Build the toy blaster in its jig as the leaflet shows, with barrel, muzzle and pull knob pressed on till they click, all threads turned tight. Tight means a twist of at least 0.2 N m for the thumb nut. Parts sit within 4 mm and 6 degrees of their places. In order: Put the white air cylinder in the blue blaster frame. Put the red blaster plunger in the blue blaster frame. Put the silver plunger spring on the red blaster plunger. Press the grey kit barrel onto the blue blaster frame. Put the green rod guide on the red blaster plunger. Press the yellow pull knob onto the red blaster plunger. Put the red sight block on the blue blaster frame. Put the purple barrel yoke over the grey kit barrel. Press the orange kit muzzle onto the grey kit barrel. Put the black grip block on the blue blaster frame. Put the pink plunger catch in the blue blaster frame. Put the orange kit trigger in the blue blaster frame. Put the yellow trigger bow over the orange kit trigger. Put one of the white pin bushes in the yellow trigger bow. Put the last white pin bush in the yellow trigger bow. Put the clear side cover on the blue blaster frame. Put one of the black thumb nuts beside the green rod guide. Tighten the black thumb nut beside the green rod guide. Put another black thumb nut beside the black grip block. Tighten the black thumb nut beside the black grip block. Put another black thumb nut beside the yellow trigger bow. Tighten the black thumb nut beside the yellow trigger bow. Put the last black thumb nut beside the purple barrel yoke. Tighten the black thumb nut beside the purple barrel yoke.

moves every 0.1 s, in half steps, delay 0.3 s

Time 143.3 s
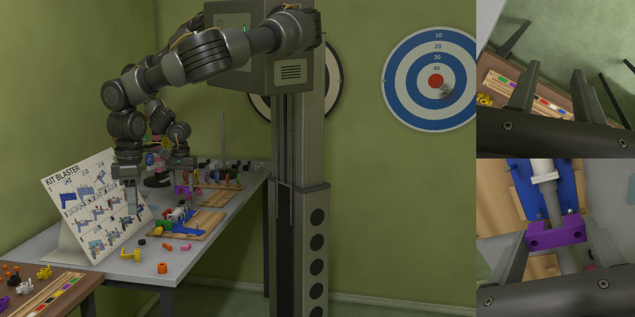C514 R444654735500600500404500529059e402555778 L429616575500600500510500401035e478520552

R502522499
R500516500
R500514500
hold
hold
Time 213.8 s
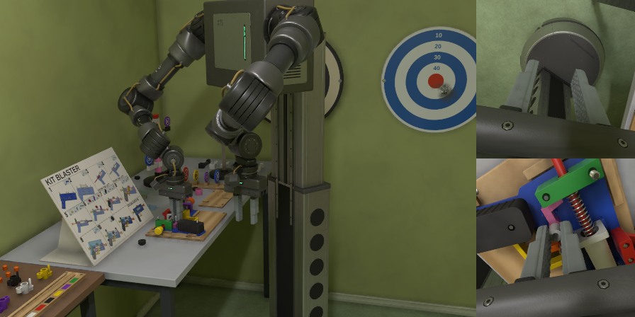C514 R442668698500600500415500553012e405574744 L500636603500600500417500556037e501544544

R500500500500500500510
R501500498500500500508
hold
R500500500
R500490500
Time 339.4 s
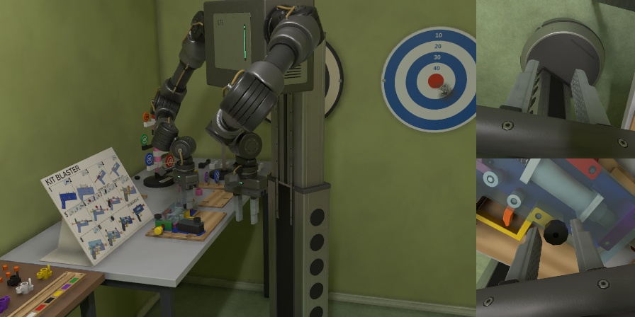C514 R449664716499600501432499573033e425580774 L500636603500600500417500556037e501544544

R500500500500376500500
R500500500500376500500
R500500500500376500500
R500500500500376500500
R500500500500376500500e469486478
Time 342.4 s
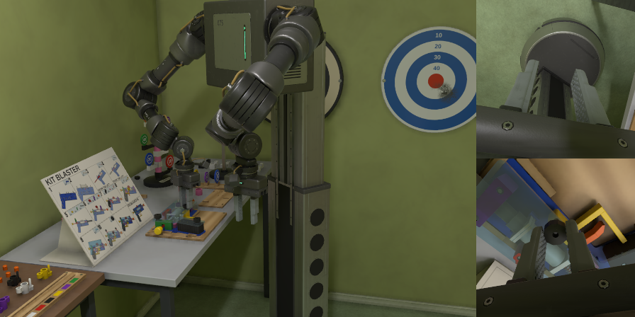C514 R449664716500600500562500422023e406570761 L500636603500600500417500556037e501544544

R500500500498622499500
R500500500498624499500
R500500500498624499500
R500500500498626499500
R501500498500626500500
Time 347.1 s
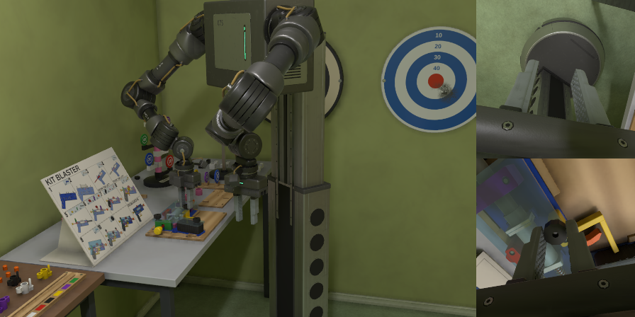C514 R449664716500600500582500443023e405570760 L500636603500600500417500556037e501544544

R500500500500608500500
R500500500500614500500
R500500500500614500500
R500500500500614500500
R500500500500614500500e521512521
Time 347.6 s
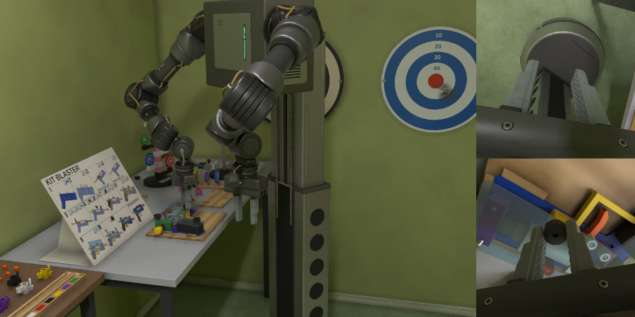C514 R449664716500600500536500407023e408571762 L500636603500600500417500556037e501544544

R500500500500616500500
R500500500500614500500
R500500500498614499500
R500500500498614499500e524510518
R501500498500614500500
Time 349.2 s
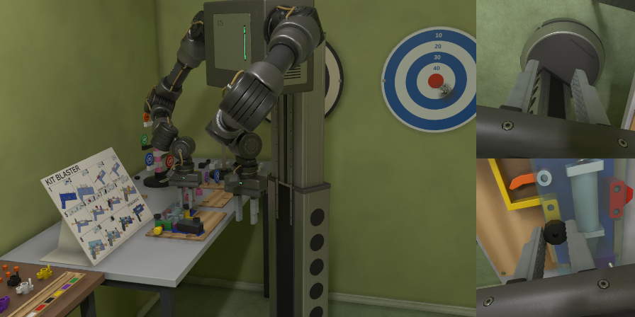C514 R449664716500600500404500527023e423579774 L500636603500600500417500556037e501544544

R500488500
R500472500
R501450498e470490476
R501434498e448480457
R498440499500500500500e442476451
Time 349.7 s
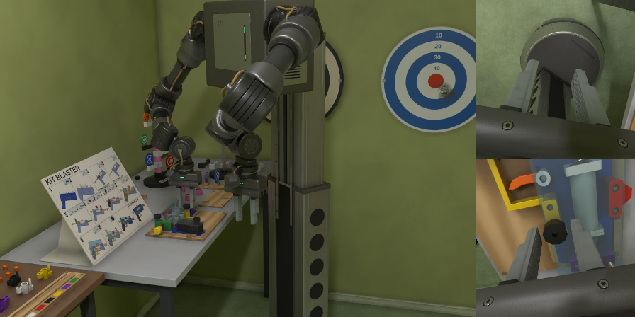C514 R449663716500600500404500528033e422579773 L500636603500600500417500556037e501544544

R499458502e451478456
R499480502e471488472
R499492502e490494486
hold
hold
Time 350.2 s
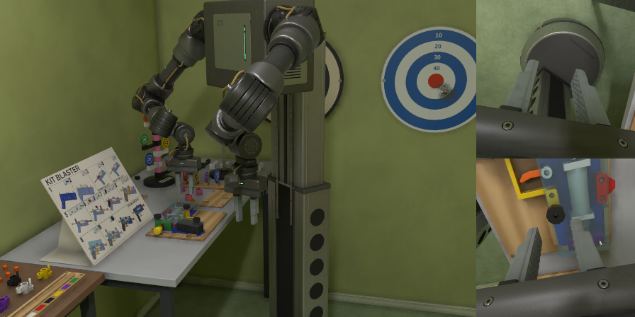C514 R449650716500600499404500528033e411574764 L500636603500600500417500556037e501544544

hold
B500500505
B500500514
B500500526
R501500498 B500500536
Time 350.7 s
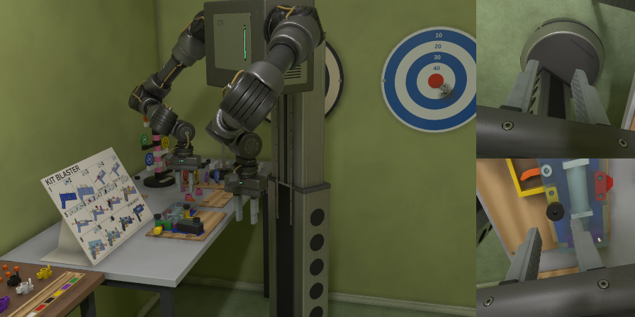C514 R449649716500600500404500528033e411574763 L500636603500600500417500556037e501544544

L502500499 B500500545
B500500553
B500500561
L502500501 B500500568
B500500574
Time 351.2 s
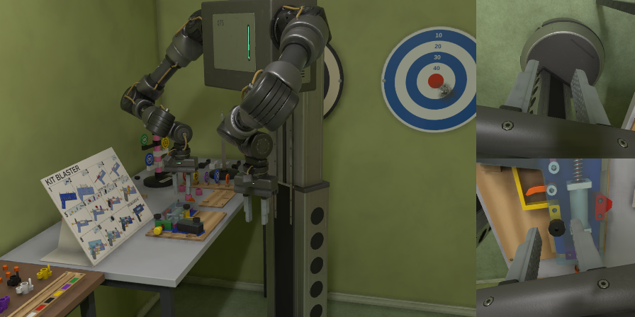C514 R446649709500600500402500519033e404574752 L508636601500600500412500548037e515544543

B500500580
B500500582
R501500498 B500500584
B500500584
B500500584
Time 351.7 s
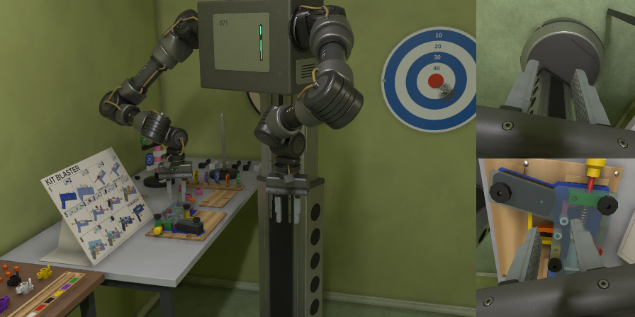C514 R443649687500600500400500491033e390574713 L533636601500600500402500522037e560544548

B500500582
B500500577
B500500574
B500500568
B500500560
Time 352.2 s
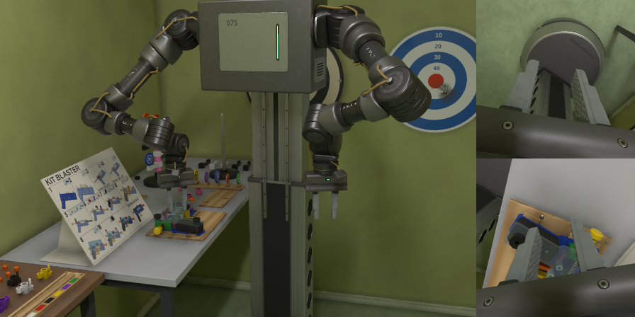C514 R447649664500600500408500462033e389574673 L559636608500600500400500492037e600544566

R499500502 B500500552
B500500543
B500500534
B500500524
L498500499 B500500513
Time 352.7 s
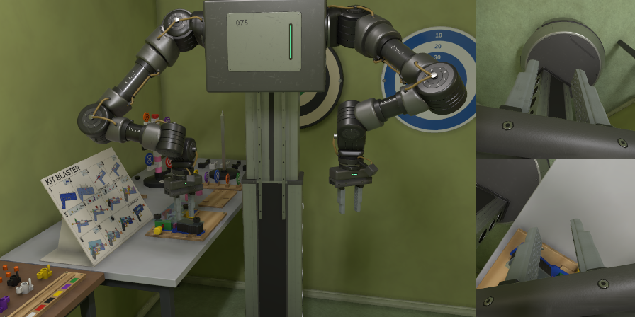C514 R455649648500600500418500442033e395574646 L576636618500600500405500470037e624544584

R498500501 B499500504
B493500498
B484500493
R501498504 B473500489
B464500486
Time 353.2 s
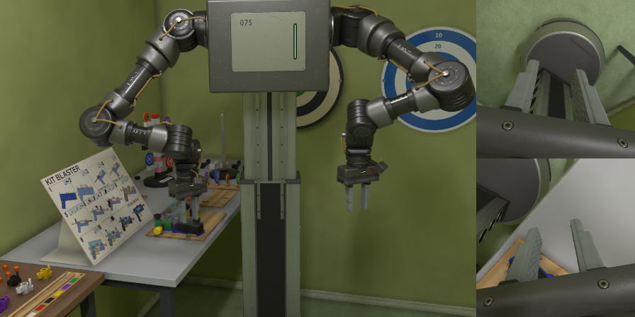C514 R457649644500600500422500437033e397574640 L580636622500600500407500464037e628544589

B455501483
L501498504 B448501480
B442501479
B437501478
L500500500 B432501475
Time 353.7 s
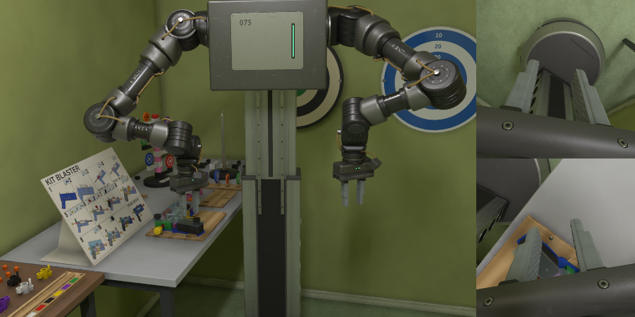C514 R457649665500600500419500441033e396574667 L578636636500600500405500469037e625544604

B428502474
B427502474
B427502474
R500500500 B428502475
B429502475
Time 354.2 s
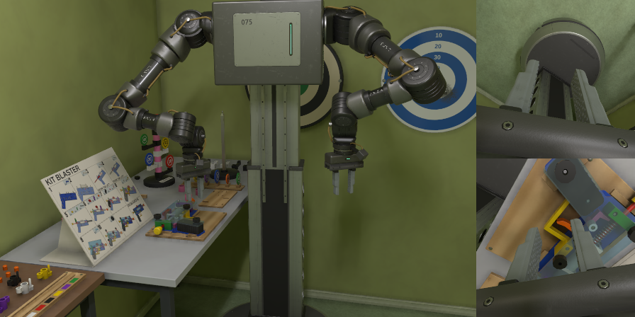C514 R459649704500600500414500448033e399574713 L577636666500600500403500477037e621544630

B433501477
B438501479
B445501480
B452501482
B459501486
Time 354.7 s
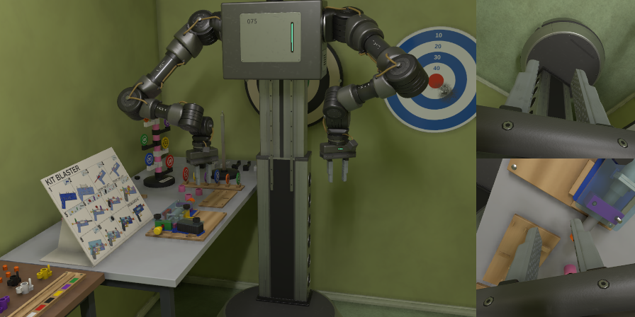C514 R465649746500600500410500456033e406574759 L580636697500600500401500485037e620544657

B468501489
L501500498 B478500493
B487500497
hold
hold
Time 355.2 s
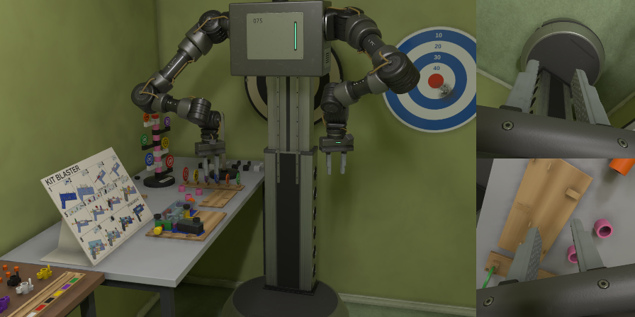C514 R470649771500600499408500461033e411574784 L582636715500600500400500491037e620544671

hold
hold
hold
hold
hold
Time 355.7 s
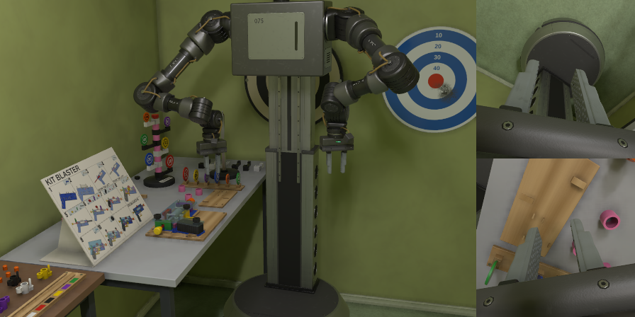C514 R471649772500600500408500461033e412574785 L582636716500600500400500492037e620544672

R501500498
hold
hold
R496498513500502500500e491492503
R493496531500506500500e481482509
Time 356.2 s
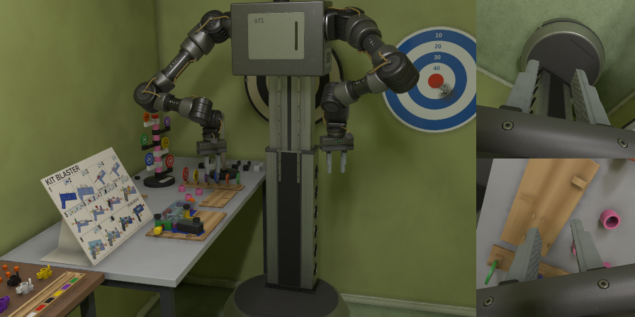C514 R471649772500600500408500461033e412574785 L582636717500600500400500492037e620544672

R482494559500512500500e466470529
R475494582500516500500e457464573
R474494592500518500500e454460616
R477492589500516500500e457454640
R478492585500516500500
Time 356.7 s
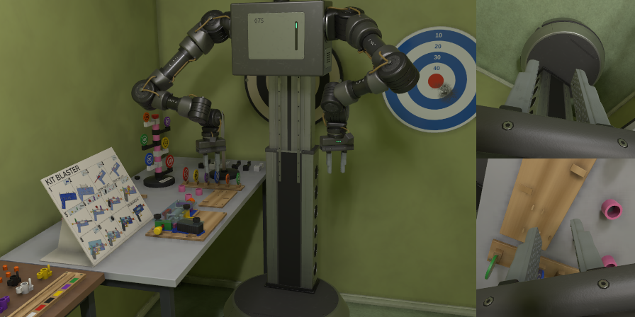C514 R468649781500600500406500467033e406569792 L582636717500600500400500491037e620544672

R480490578501514498500
R478490571498514499500
R478492566498514499500
R474494580498518501500
R475494590498522499500
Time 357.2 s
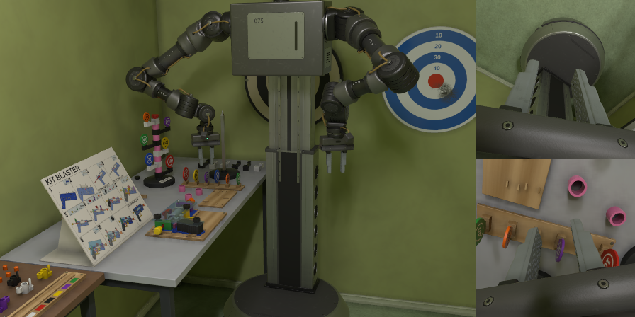C514 R463647801500600501402500479033e399559820 L582636717500600500400500492037e620544672

R472496606498526501500
R476498614498530501500
R479502623498534501500
R485504625500538500500
R484508627499542502500
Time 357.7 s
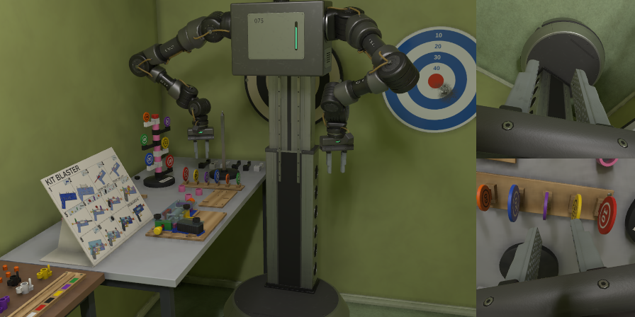C514 R456646826500600500400500499033e400542845 L582636717500600500400500491037e620544672

R480510621499542504500
R472514619497542503500
R463518616496542505500
R452522609496544507500
R442526601495544511500e527516527
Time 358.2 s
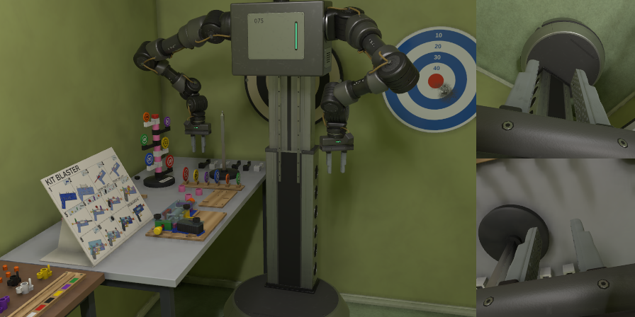C514 R451647858499600500406499533033e403538854 L582636717500600500400500492037e620544672

R433528588493542510500e527518523
R427528574491538510500
R416526556491538510500
R409526537493536510500
R400524518493534510500
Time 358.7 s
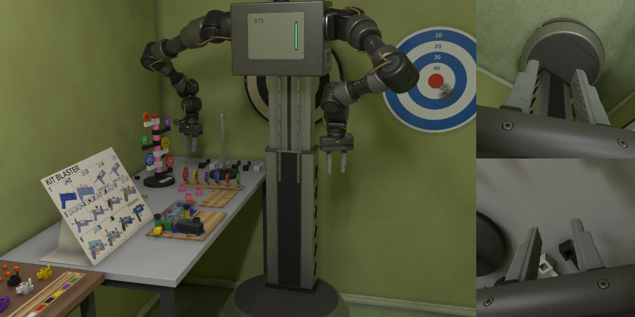C514 R437654883491600495425496566033e410541860 L582636717500600500400500492037e620544672

R393522503491532510500
R395520489491528508500
R404520479491524508500
R418518469494518506500
R431514458496512505500
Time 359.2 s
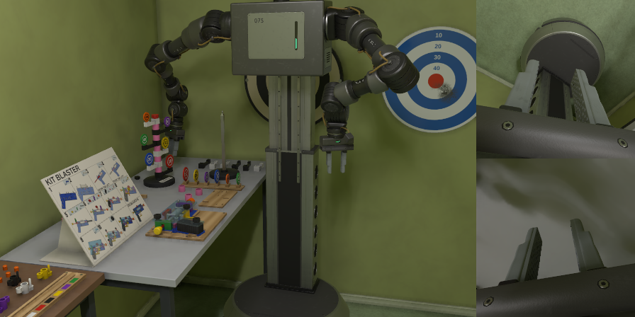C514 R412660890481598491448498585033e412542862 L582636717500600500400500492037e620544672

R442510445497508503500
R455508436
R466506440
R475504451
R488502471
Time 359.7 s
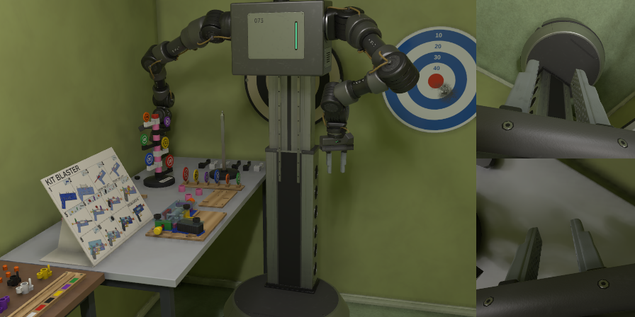C514 R395664881476597489459500591033e409542858 L582636717500600500400500492037e620544672

R495502488
hold
hold
hold
R495502490
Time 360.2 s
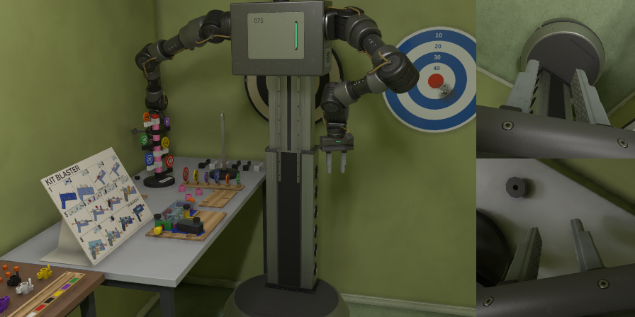C514 R389665871476596489459500591033e404540853 L582636717500600500400500492037e620544672

R488504478
R479506464
R475508457
R473510450501502498500
R475512453
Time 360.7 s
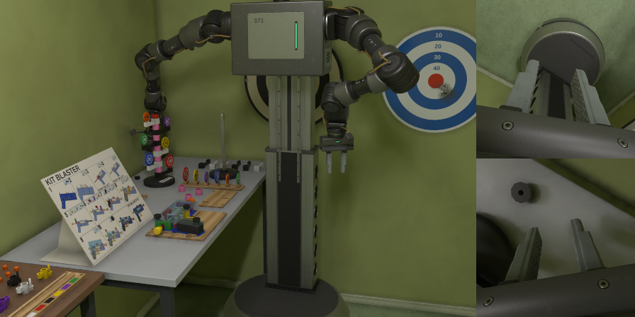C514 R388665868476596489459500591033e404540852 L582636717500600500400500492037e620544672

R479518460
R483524472
R491532487
R497536495
R501532498
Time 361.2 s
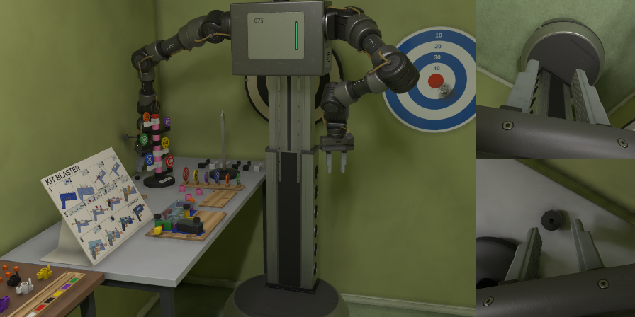C514 R382669857477597490460500592033e401541848 L582636717500600500400500492037e620544672

R501526498
R502514501
hold
hold
R500500500500502500484
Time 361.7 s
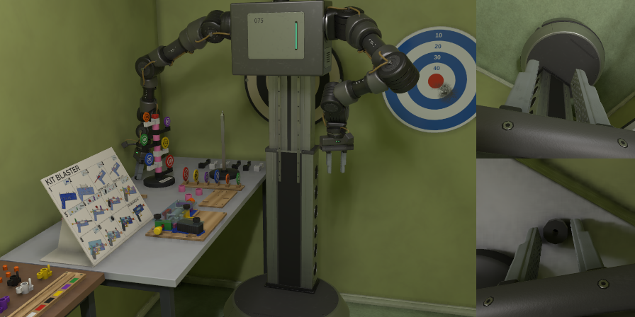C514 R381677855477597490460500592033e405549848 L582636717500600500400500492037e620544672

hold
hold
hold
hold
hold
hold
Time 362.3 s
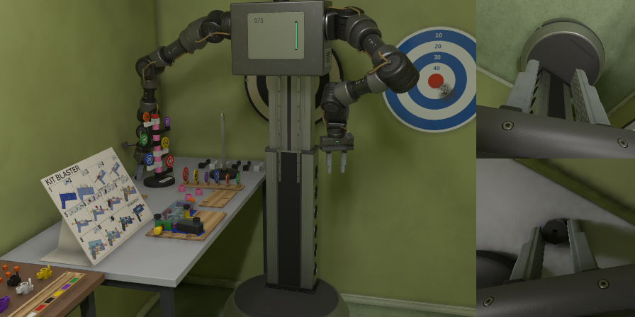C514 R381677855477597490461500592025e405549848 L582636717500600500400500492037e620544672

R500500500500500500490
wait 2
R501484502
R503470505e481470494
R506456514
R515452526500498500500
R527458548
R536472567
R541482577
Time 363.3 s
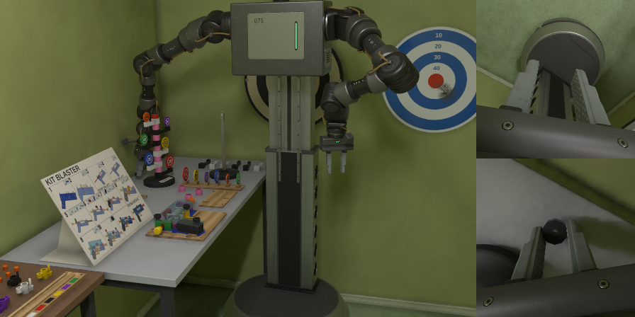C514 R381672857477597490461500592024e402544847 L582636717500600500400500491037e620544672

R543484580
R543486578500498500500
R548484577502496501500
R559482568504492499500
R575480556505486497500
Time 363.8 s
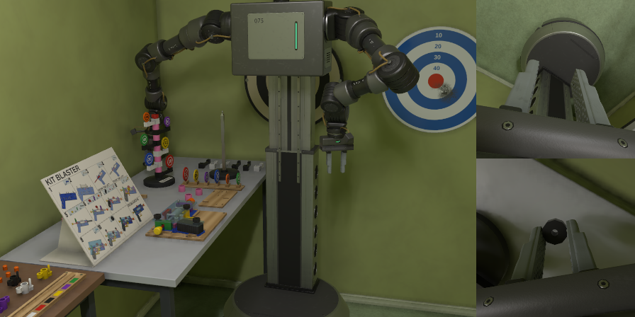C514 R390665873477597490460500592024e405541854 L582636717500600500400500492037e620544672

R595478537507480496500
R611476521511474493500e504498507
R617474506511468491500
R614474491509464490500
R609474471510462488500
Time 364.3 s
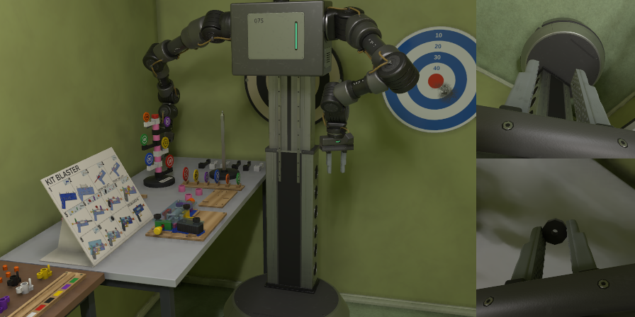C514 R410659889480598492449497586024e411541862 L582636717500600500400500491037e620544672

R601474451510460488500
R587474428510456488500
R574474408507454490500
R564474394507452490500
R553478387507448492500
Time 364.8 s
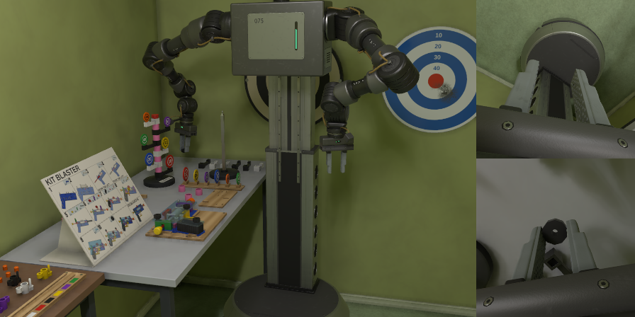C514 R435653885490599496426495568024e409539861 L582636717500600500400500492037e620544672

R541482381504444493500
R530486375502442494500
R520490374501438496500
R511494374501436496500
R504498371501430496500
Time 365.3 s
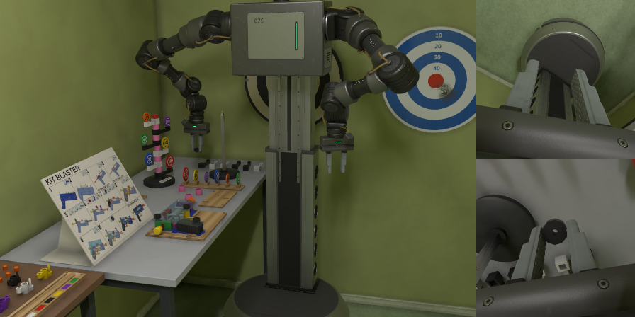C514 R452647855498600500403498524024e402538852 L582636717500600500400500492037e620544672

R500500377503428497500
R497502394503432497500
R493504406503434497500e479522433
R490508417506436495500
R487508419506432494500
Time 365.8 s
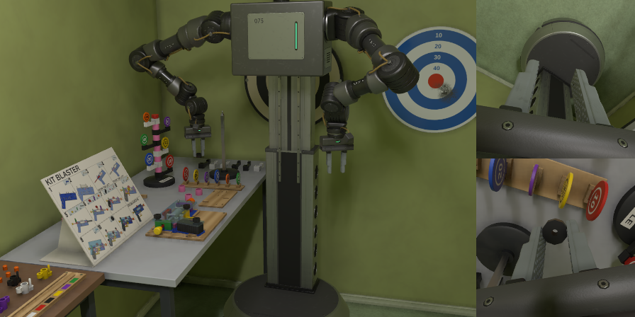C514 R454646823500600502406501465024e397541841 L582636717500600500400500492037e620544672

R485510420508430494500
R483512413509422492500
R481512404509416492500
R480512400507412490500
R483514397508410488500
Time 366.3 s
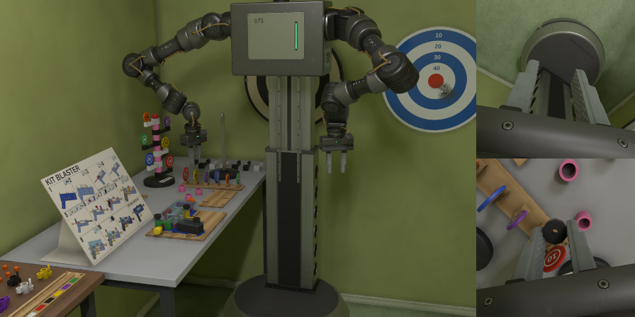C514 R451647801502600506443506418024e395551821 L582636717500600500400500492037e620544672

R485514399507412485500
R483514397505412485500e513516404
R483512397503412482500e511500397
R483512397503414482500e510488390
R481510396502414480500e514482391
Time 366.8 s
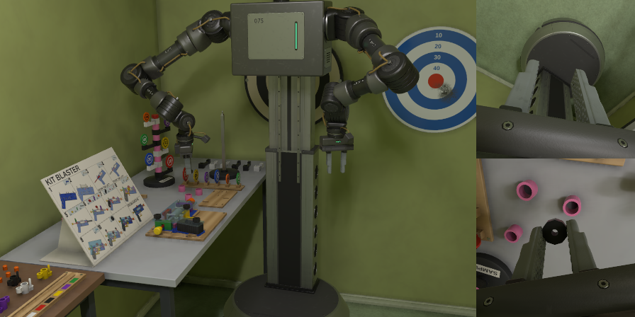C514 R446650774505599514518513403024e398559796 L582636717500600500400500492037e620544672

R481512396502414480500e522486400
R484516403500424481500
R486522414499436483500
R489526440499462489500
R494526465
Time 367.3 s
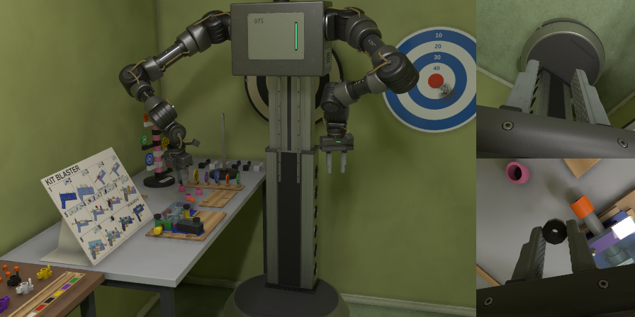C514 R441654748508597522582506443024e403556770 L582636717500600500400500492037e620544672

R498520487
hold
hold
R500498500
R500500500
